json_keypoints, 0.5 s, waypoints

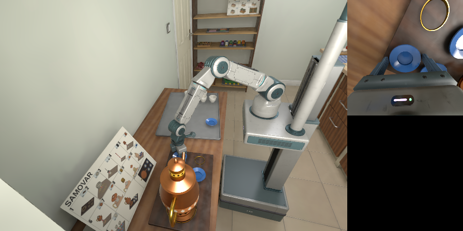R 514 359 33, 0 0 -100, -64 77 0, 94. Camera 304 965 827, 27 -75 -61, -96 -28 -8
{"arm": {"points": [513.7, 359.4, 153.0, 550.1, 315.7, 33.0, 477.3, 402.9, 33.0]}}

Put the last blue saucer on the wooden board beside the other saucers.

{"arm": {"points": [486.4, 289.8, 193.9, 520.5, 244.2, 73.9, 453.1, 335.7, 73.8]}}
